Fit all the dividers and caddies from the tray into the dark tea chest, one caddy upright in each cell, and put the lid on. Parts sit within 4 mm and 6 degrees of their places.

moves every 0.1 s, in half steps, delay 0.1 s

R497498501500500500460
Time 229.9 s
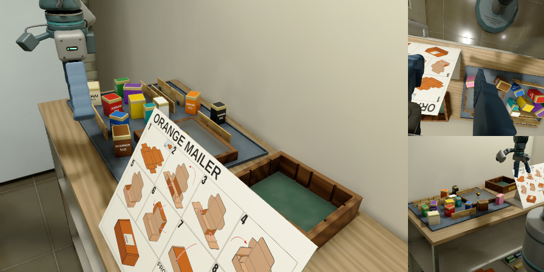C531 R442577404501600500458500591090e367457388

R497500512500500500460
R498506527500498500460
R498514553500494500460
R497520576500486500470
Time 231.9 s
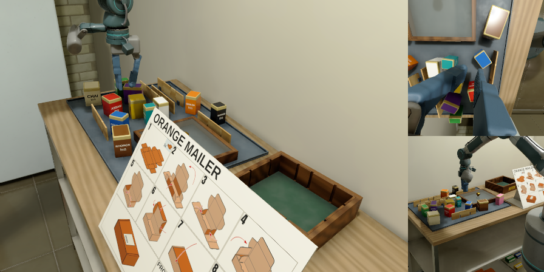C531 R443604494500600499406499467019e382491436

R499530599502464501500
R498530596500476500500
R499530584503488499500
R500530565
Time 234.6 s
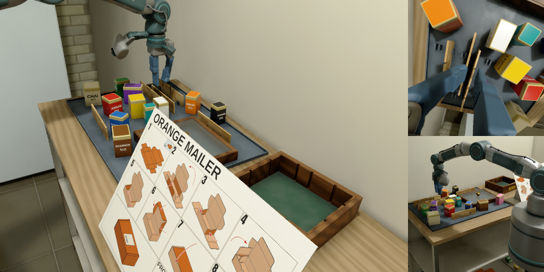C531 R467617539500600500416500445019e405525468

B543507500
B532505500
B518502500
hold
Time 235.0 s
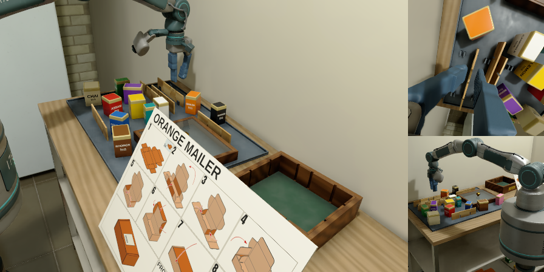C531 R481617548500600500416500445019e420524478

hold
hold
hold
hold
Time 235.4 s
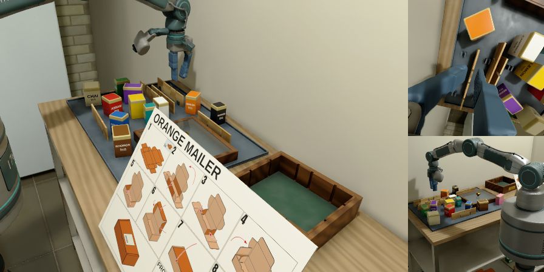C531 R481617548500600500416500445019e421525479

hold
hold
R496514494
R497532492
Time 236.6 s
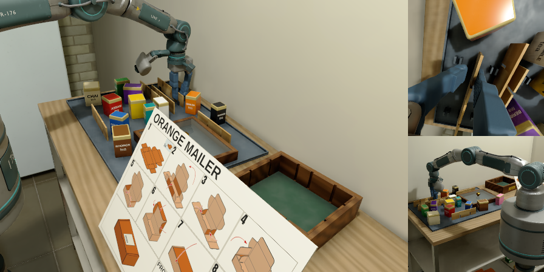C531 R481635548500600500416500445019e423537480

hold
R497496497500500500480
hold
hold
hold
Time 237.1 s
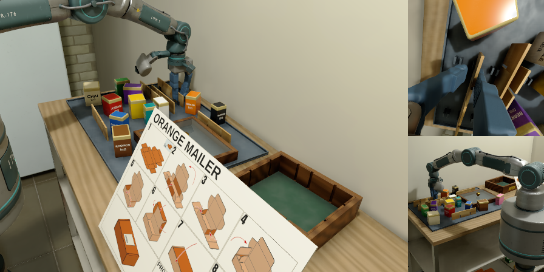C531 R481636548500600500416500445014e423538481

hold
hold
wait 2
R498480495
R498460495
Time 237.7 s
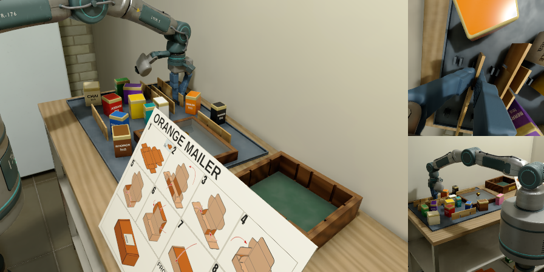C531 R481636548500600500416500446004e423538481

R497436497
R500422496
R505406487
R513404468
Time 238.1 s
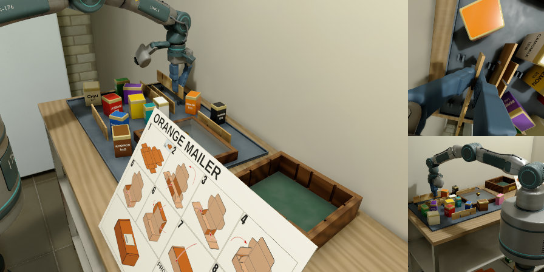C531 R482623548500600500416500445004e422527479

R528428436
R541462409
R549488395
R550496393
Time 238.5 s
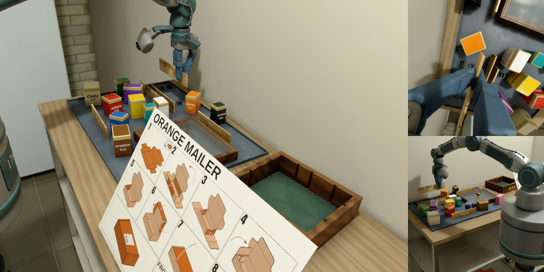C531 R487611537500600500416500445004e424514473

R549498390
R549498390
R550500393
R550500393
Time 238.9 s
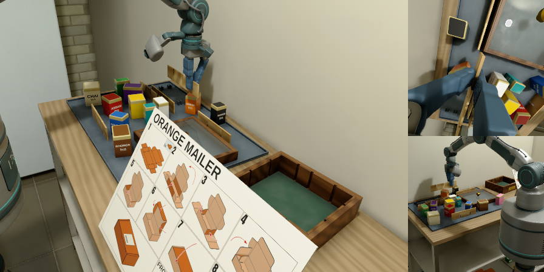C531 R497611515500600501416500445004e430506461

R550500393
R550498393
R548498397500510500500
R543500403500522500500
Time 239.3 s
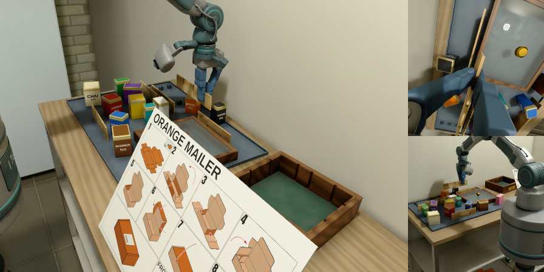C531 R507612493500600500416500445004e435502450

R537500418498540499500
R530498432498556499500
R524498445498566499500
R521498453500570500500
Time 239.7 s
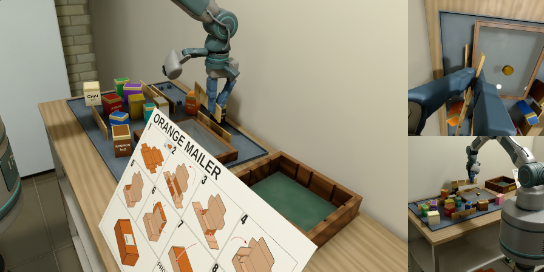C531 R515612475500600500405500469004e440502441

R521498454500568500500
R518498456500568500500
R518500456498568499500
R517498457499568497500
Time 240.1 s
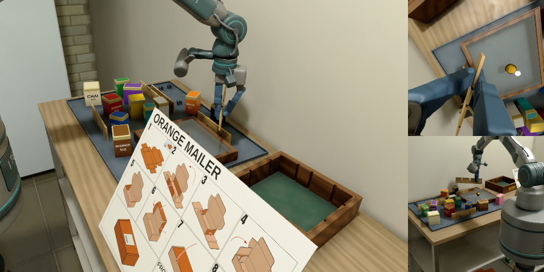C531 R520613466499600500402499519004e442502436

R520498456499568497500
R520496456501568498500
R520500456500568500500
R518498456500568500500
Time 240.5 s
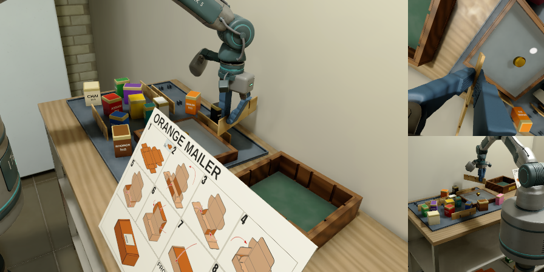C531 R524613457500600500422500563004e444503432

R518498456500568500500
R520496456499568497500
R519498458499568497500
R517500457498568499500
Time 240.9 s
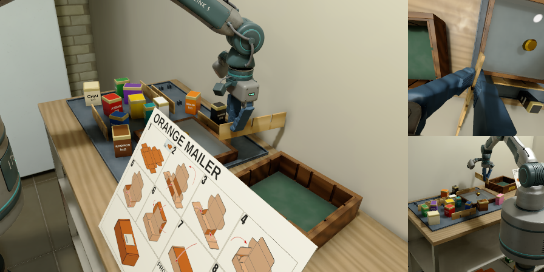C531 R529613447500600500462500592004e447505427

R517500457500570500500
R520498456500570500500
R520496456499568497500
R518498456499568497500
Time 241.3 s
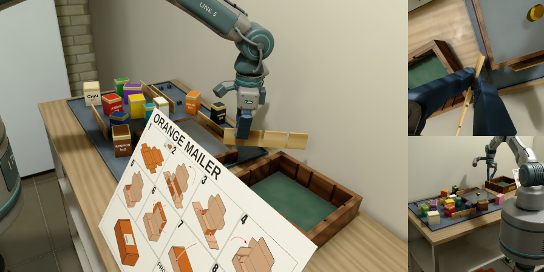C531 R534613437499600501517499599004e450508421

R518498456498568499500
R521498453500568500500
R527500440498562499500
R531504428499554497500
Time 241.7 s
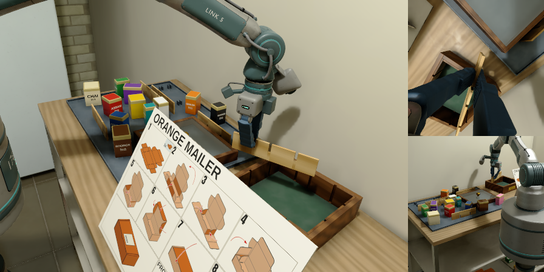C531 R538613429500600500557500582004e451511417

R531508428499534497500
R527512440500514500500
R517516459
R509518478
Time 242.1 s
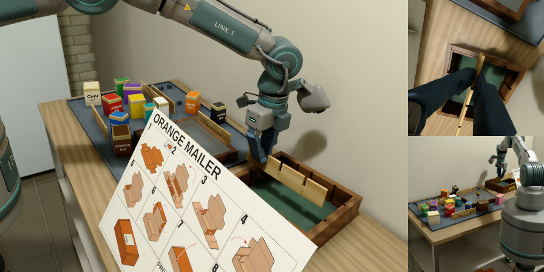C531 R544616414500600501576500564004e455519409

R501512492
hold
hold
hold
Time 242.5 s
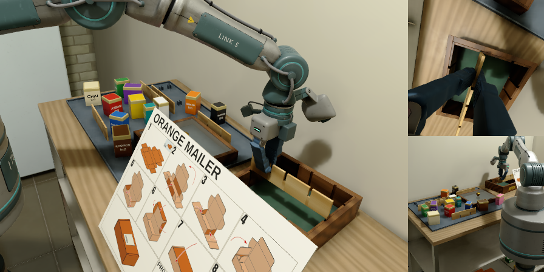C531 R546619411500600500576500565003e456523408

hold
hold
R495496502
R494496504
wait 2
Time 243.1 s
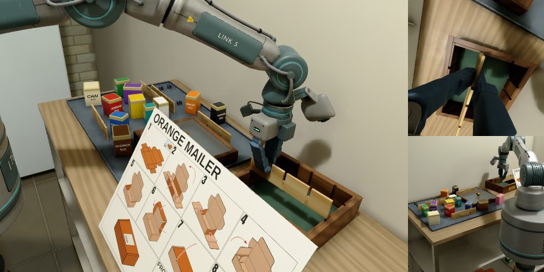C531 R545619412500600500576500565003e456523408

R497496503500502500500
hold
R496498500
R496500500501500498500
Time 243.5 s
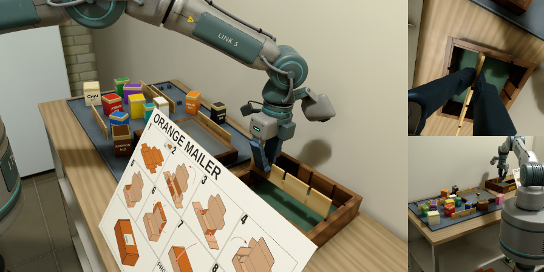C531 R545619412499600500577500564003e456523408

R496502500502500496500
R496504500
R496504498
R498504499
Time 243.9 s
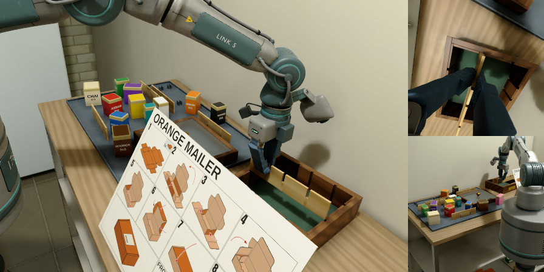C531 R545620412501600501577499564003e455522408

R497504501
R496506500
R496506500
R496502500
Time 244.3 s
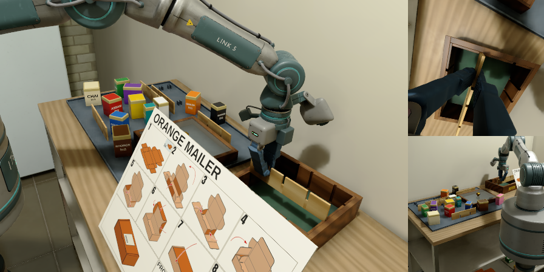C531 R545622412501600501577499564003e456523408

hold
hold
R497514501
R497532501
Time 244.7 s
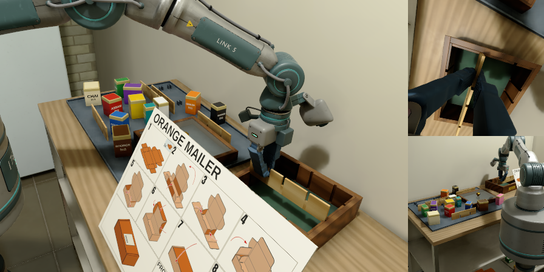C531 R545622412501600501577499564003e456523408

R496546500
R496544500
R496536500
R497522501
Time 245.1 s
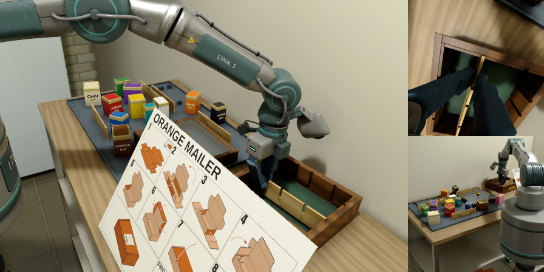C531 R545632412501600501577499564003e457529408

R497508501
hold
hold
R496498500500500500510
R496498500500500500507
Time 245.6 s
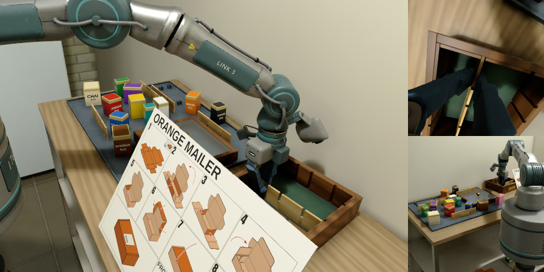C531 R545634412501600501577499564003e457532408

hold
hold
R497492501
R497476501
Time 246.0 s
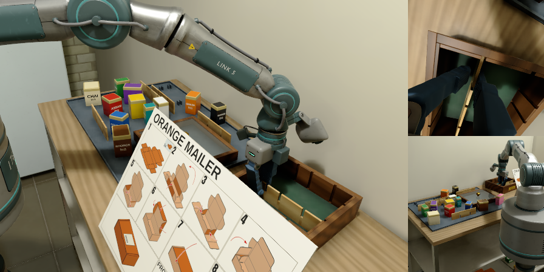C531 R545634412501600501577499564013e457532408

R498454504
R498428506
R491414511
R471424540
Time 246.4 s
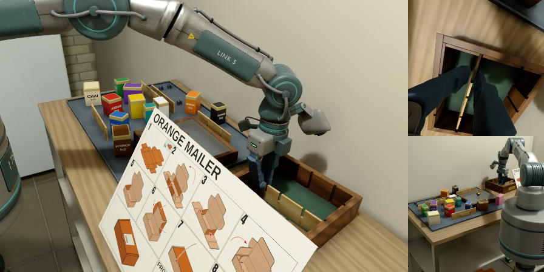C531 R546626412501600501577499564013e456526408

R449448572500496500507
R436472595500488500500
R432486598500476500500
R431494597500464500500
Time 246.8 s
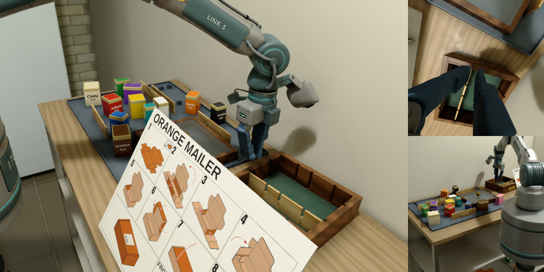C531 R538615425501600501575498567015e451510415

R431496597502452501500
R433496596502440501500
R436496595502434501500
R436496593500432500500
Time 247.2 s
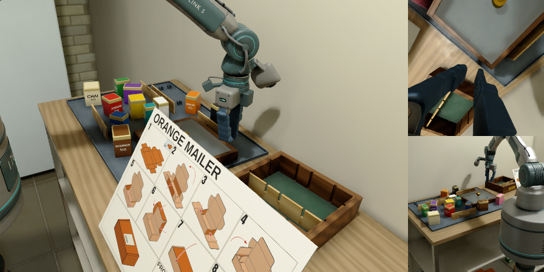C531 R524615445501600502549498587020e445500425

R435496590500430500500
R436496588500430500500
R436496588501430503500
R438496589501432503500
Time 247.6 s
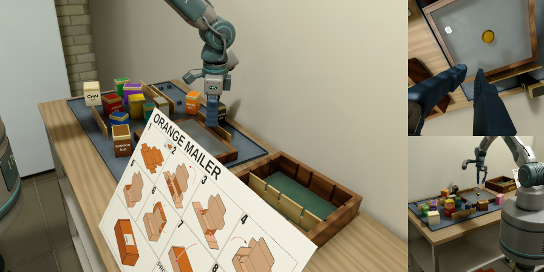C531 R512615464501600502501498600020e439495435

R438496589502432501500
R438496589502432501500
R436498588500430500500
R438498589500430500500
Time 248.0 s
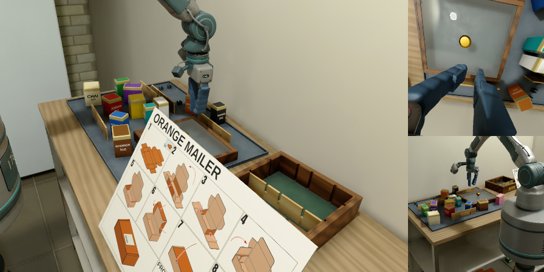C531 R498614485500600502447498585020e431493448

R438496589502430501500
R439496587502432501500
R439496587500432500500
R439498587500432500500
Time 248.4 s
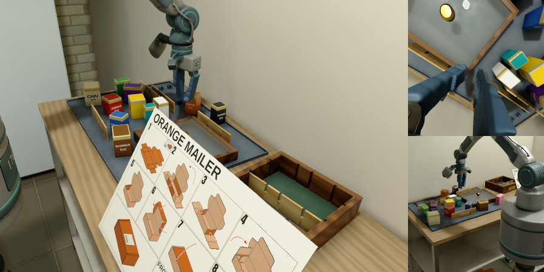C531 R487614502500600501416499554020e426493456

R438496589500430500500
R439496587502430501500
R437496587502432501500
R436498588500434500500
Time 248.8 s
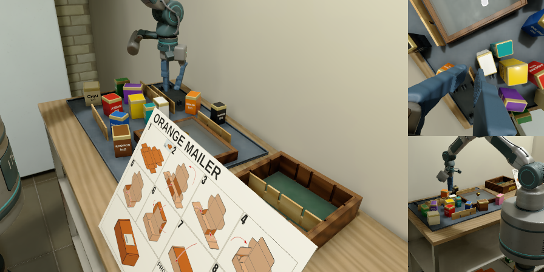C531 R473614523500600501400500500020e417497468

R435498590500434500500
R436496593500442500500
R435496592502454501500
R435498592502468501500
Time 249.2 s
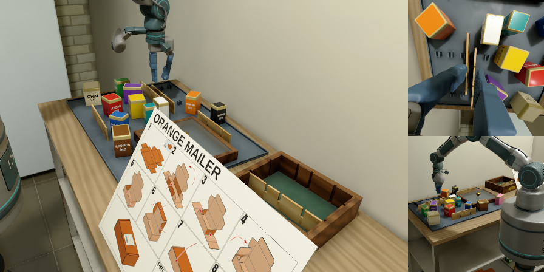C531 R462614540500600500408500461020e412501476

R439500587500478500500
R448506576
R456510560
R472516536503500499500
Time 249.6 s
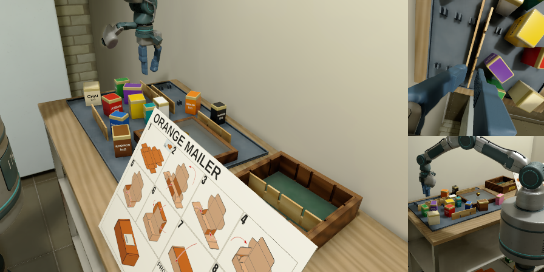C531 R450615559500600499416499446020e405511486

R484516517
R493510506
hold
R499498497
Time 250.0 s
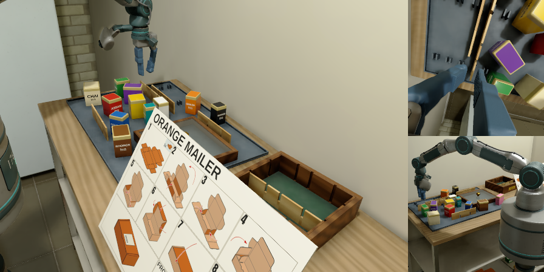C531 R446618565500600500416500446020e403517489

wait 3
R500496494
R501496492
hold
hold
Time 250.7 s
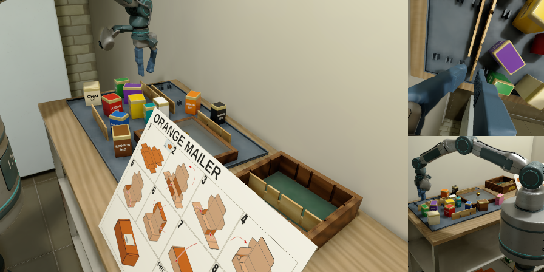C531 R446619565500600500416500446020e403516489

hold
R499512497
R497528497
R497542497
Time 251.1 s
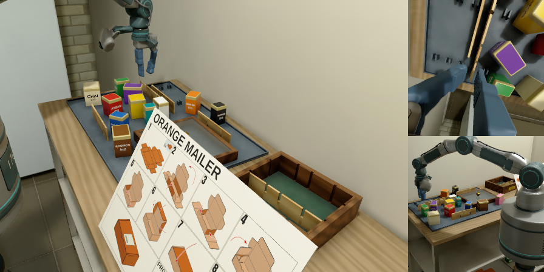C531 R446622565500600500416500446020e404518489

R499546497
R499548497
R499546497
R501536498
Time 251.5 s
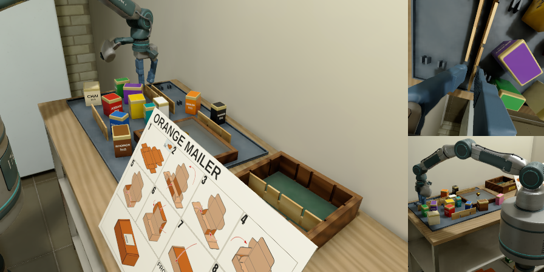C531 R446632565500600500416500446020e404525491

R503524499
R503510499
hold
R499496497
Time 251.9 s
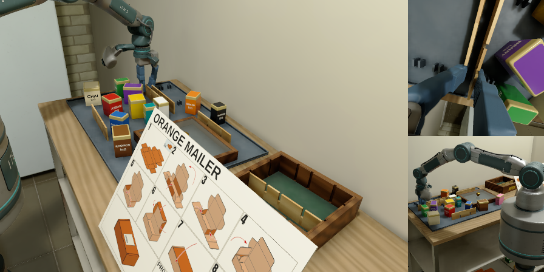C531 R447636565500600500416500446020e405528491

R499496497502500501480
hold
hold
hold
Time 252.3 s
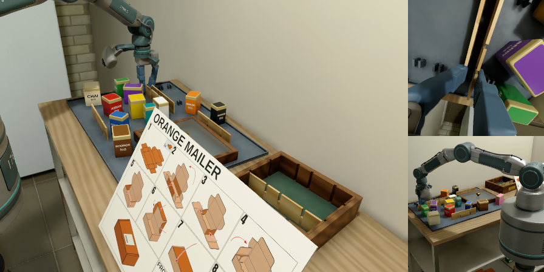C531 R447636565500600501416500446012e405528491

hold
hold
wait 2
R499480497
R499462497
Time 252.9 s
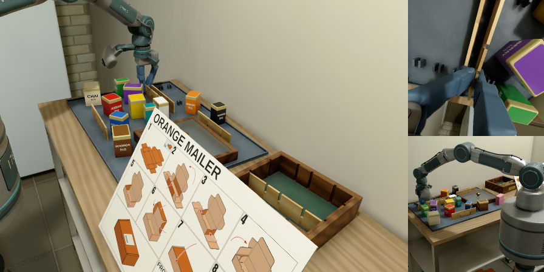C531 R447636565500600501416500446004e405528491

R499442497
R500430494
R504412491
R514404482
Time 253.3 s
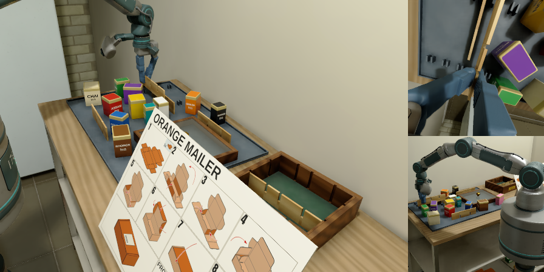C531 R447624565500600501416501446004e404521490

R535424456
R558454431
R571480415497498501500
R574492413
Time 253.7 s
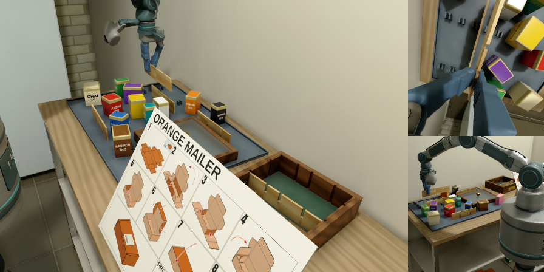C531 R456611555500600501416501445004e407508483

R572498413498498499500
R572496413501498498500
R570496412501496498500
R572496413500496500500
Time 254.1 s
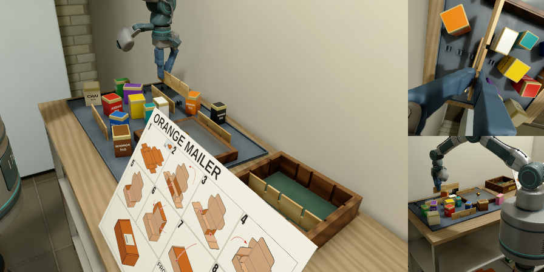C531 R471611537500600501417501444004e415502474

R572498413498496499500
R574496413
R572496413498498499500
R572496413500496500500
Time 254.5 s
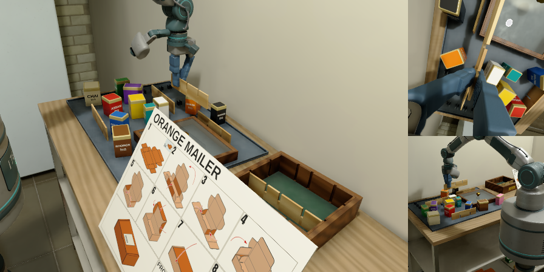C531 R488611517500600500419500441004e425500463

R572498413
R572498413500496500500
R572498413
R572498413499496497500
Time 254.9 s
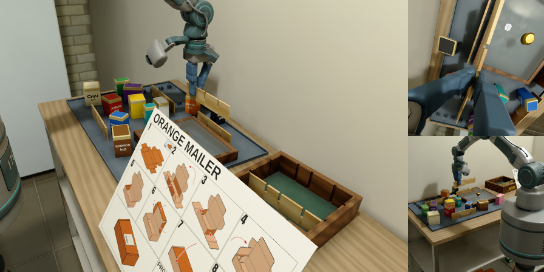C531 R501611502499600501421500439004e431500456

R572496413
R571496415499498497500
R571498415500498500500
R571500415500496500500
